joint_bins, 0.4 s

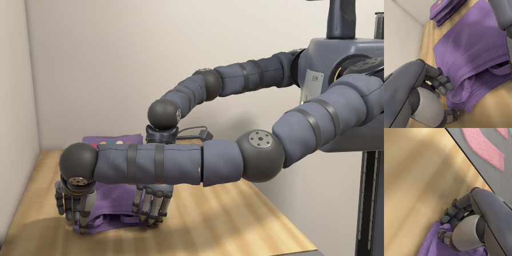R joints 84 -14 -92 56 85 -58 -29, 537 219 818, 25 -20 -95, -5 97 -22, 10, tips 15 33 124, 21 59 125, 4 59 126, -12 60 122, -28 62 109. L joints 69 29 -53 40 105 -76 -82, 689 230 820, 13 -17 -98, -18 96 -19, 29, tips 15 -24 124, 21 -69 125, 4 -67 126, -13 -68 122, -27 -69 109. Torso joints 587. Base. Camera 527 1116 1226, -8 -97 -23, -100 9 -2

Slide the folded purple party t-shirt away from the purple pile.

131 118 124 116 128 115 125 0 128 133 128 128 123 128 128 122 128 128 123 128 128 122 128 124 127 137 121 138 126 118 39 128 124 128 128 134 128 128 134 128 128 133 128 128 133 128 128 128 128 128
